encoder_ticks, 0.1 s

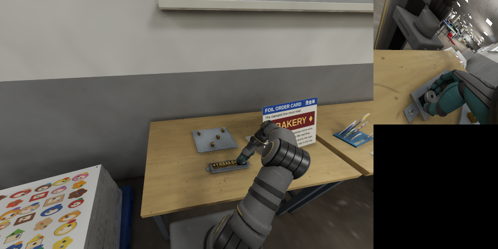R joints 55 41 16 77 10 94 -148, 369 -238 39, 1 1 -100, -27 96 1, 32, tips 12 17 105, 20 62 105, 6 62 106. Torso joints 462. Base. Camera 24 143 625, 76 -14 -63, -18 -98 0
2670,2519,2227,2926,2165,3117,368,32,12,17,105,20,62,105,6,62,106,462,0,0,2048

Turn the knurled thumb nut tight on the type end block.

2667,2519,2227,2924,2159,3116,366,25,12,22,105,20,58,105,6,57,106,462,0,0,2048
